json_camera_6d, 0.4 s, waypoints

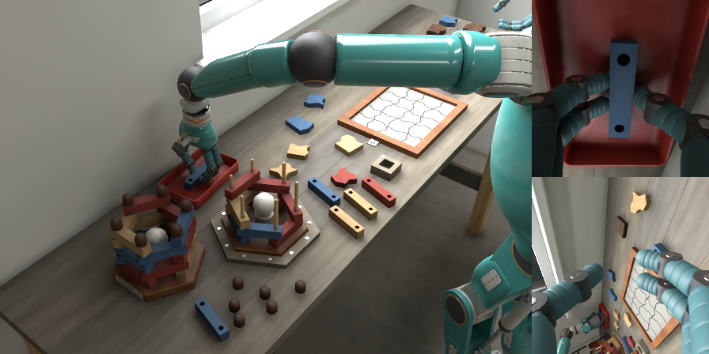R 620 -426 1621, -81 21 55, 49 76 43, 28, tips 0 -23 146, 12 22 147, -12 22 147. L -151 -11 1401, -3 76 65, -85 -37 38, 17, tips 0 18 145, 12 -16 146, -12 -16 146. Base. Camera 924, 0 -76 -65
{"right": {"position": [0.620, -0.426, 1.621], "rotation": [0.327, -0.613, 0.720, 0.487, 0.762, 0.427], "gripper": 0.028, "thumb": [0.000, -0.023, 0.146], "index": [0.012, 0.022, 0.147], "middle": [-0.012, 0.022, 0.147]}, "left": {"position": [-0.151, -0.011, 1.401], "rotation": [-0.533, 0.540, -0.652, -0.846, -0.370, 0.385], "gripper": 0.017, "thumb": [0.000, 0.018, 0.145], "index": [0.012, -0.016, 0.146], "middle": [-0.012, -0.016, 0.146]}, "base": [0.000, 0.000, 0.000]}

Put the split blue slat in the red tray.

{"right": {"position": [0.620, -0.426, 1.621], "rotation": [0.327, -0.613, 0.720, 0.487, 0.762, 0.427], "gripper": 0.028, "thumb": [0.000, -0.023, 0.145], "index": [0.012, 0.022, 0.147], "middle": [-0.012, 0.022, 0.147]}, "left": {"position": [-0.151, -0.010, 1.401], "rotation": [-0.533, 0.539, -0.652, -0.846, -0.370, 0.385], "gripper": 0.026, "thumb": [0.000, 0.022, 0.145], "index": [0.012, -0.021, 0.146], "middle": [-0.012, -0.021, 0.146]}, "base": [0.000, 0.000, 0.000]}
